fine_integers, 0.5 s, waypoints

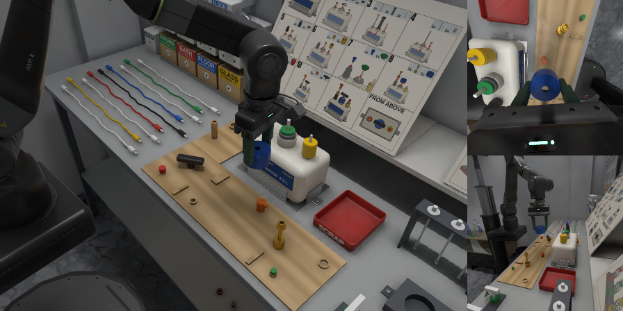R 471 -352 964, 0 -1 -100, -99 -10 0, 57. Base. Camera -49 -762 1510, 56 52 -65, 69 -73 1
47057,-35233,96436,23269,-21035,56,5677,0,0,0

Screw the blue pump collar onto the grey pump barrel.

60807,-33328,102761,28291,-13603,14,4981,-3,2,1
